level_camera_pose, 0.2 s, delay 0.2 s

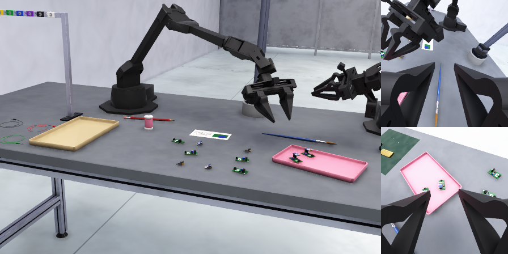R 248 309 1074, 27 73 -63, -95 9 -30, 45. L 367 256 1161, -78 42 47, 43 -20 88, 31. Camera 413, 1 30 95, 100 -2 0
R562577519527573437405509470045 L592564540422542547543480588031

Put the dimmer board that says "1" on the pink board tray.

done
